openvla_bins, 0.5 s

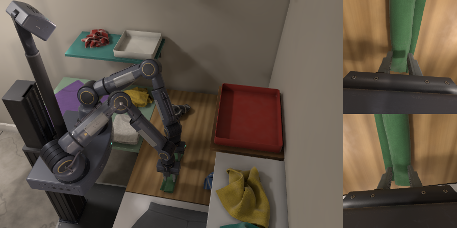R -8 327 1613, 6 72 69, 97 11 -20, 35. L 21 236 1705, 6 72 69, -97 -11 20, 33. Base. Camera 2154, -2 -71 -70

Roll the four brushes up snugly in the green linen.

109 126 132 126 131 124 17 109 126 132 127 130 126 16 128 128 128
